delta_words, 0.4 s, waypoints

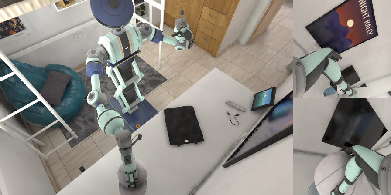R -94 949 162, 3 99 -16, 19 -16 -97, 96, tips 15 -20 118, 22 113 120, 4 121 115, -13 115 116. L 198 626 844, -55 -10 -83, -82 -13 56, 96, tips 15 12 123, 21 -106 124, 4 -106 125, -13 -107 122. Camera 1288, -2 83 56, 100 2 0

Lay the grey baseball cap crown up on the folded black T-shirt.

R right 1 up 8 away 3 tipaway 0t501506503i499490505m500497503r500500499 L left 1 tipaway 0
